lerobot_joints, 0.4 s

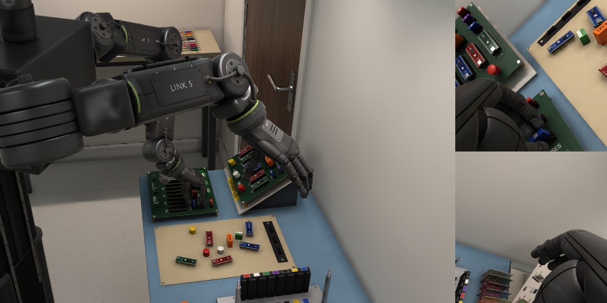R joints 122 34 -112 104 79 -67 73, 560 -100 503, 0 0 -100, 100 0 0, 81, tips 13 -10 103, 18 89 104, 3 90 105, -11 90 102, -24 88 86. L joints 40 70 -118 109 -21 -57 137, 272 373 46, 0 0 -100, -91 -42 0, 12, tips 13 -27 105, 20 -52 106, 5 -52 106, -9 -34 53, -19 -33 47. Torso joints 922. Base. Camera 640 -829 1020, -19 82 -54, 97 24 3
{"right_j1.pos": 121.9, "right_j2.pos": 34.0, "right_j3.pos": -112.2, "right_j4.pos": 104.0, "right_j5.pos": 79.1, "right_j6.pos": -67.0, "right_j7.pos": 73.0, "right_grip.pos": 100, "right_thumb_x.pos": 12.5, "right_thumb_y.pos": -10.4, "right_thumb_z.pos": 103.3, "right_index_x.pos": 17.7, "right_index_y.pos": 89.0, "right_index_z.pos": 104.3, "right_middle_x.pos": 3.3, "right_middle_y.pos": 89.6, "right_middle_z.pos": 105.3, "right_ring_x.pos": -10.5, "right_ring_y.pos": 89.9, "right_ring_z.pos": 102.2, "right_little_x.pos": -23.7, "right_little_y.pos": 87.8, "right_little_z.pos": 85.8, "left_j1.pos": 40.1, "left_j2.pos": 70.5, "left_j3.pos": -118.0, "left_j4.pos": 109.0, "left_j5.pos": -21.0, "left_j6.pos": -56.8, "left_j7.pos": 136.9, "left_grip.pos": 15, "left_thumb_x.pos": 12.5, "left_thumb_y.pos": -26.7, "left_thumb_z.pos": 104.7, "left_index_x.pos": 19.9, "left_index_y.pos": -52.1, "left_index_z.pos": 105.6, "left_middle_x.pos": 4.8, "left_middle_y.pos": -51.6, "left_middle_z.pos": 105.7, "left_ring_x.pos": -8.5, "left_ring_y.pos": -34.0, "left_ring_z.pos": 52.6, "left_little_x.pos": -18.5, "left_little_y.pos": -33.3, "left_little_z.pos": 47.1, "t1.pos": 922.4, "forward.pos": 0.0, "left.pos": 0.0, "turn_left.pos": 0.0}

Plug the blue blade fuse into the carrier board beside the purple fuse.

{"right_j1.pos": 121.9, "right_j2.pos": 34.0, "right_j3.pos": -112.2, "right_j4.pos": 104.0, "right_j5.pos": 79.1, "right_j6.pos": -67.0, "right_j7.pos": 73.1, "right_grip.pos": 100, "right_thumb_x.pos": 12.5, "right_thumb_y.pos": -10.3, "right_thumb_z.pos": 103.3, "right_index_x.pos": 17.8, "right_index_y.pos": 89.0, "right_index_z.pos": 104.3, "right_middle_x.pos": 3.3, "right_middle_y.pos": 89.6, "right_middle_z.pos": 105.3, "right_ring_x.pos": -10.6, "right_ring_y.pos": 89.9, "right_ring_z.pos": 102.2, "right_little_x.pos": -23.7, "right_little_y.pos": 87.8, "right_little_z.pos": 85.8, "left_j1.pos": 40.5, "left_j2.pos": 71.1, "left_j3.pos": -117.4, "left_j4.pos": 110.7, "left_j5.pos": -19.0, "left_j6.pos": -58.3, "left_j7.pos": 136.6, "left_grip.pos": 16, "left_thumb_x.pos": 12.6, "left_thumb_y.pos": -26.0, "left_thumb_z.pos": 104.7, "left_index_x.pos": 19.6, "left_index_y.pos": -52.2, "left_index_z.pos": 105.6, "left_middle_x.pos": 5.6, "left_middle_y.pos": -52.5, "left_middle_z.pos": 104.7, "left_ring_x.pos": -8.5, "left_ring_y.pos": -34.0, "left_ring_z.pos": 54.6, "left_little_x.pos": -17.5, "left_little_y.pos": -33.3, "left_little_z.pos": 48.1, "t1.pos": 922.4, "forward.pos": 0.1, "left.pos": 0.0, "turn_left.pos": 0.0}
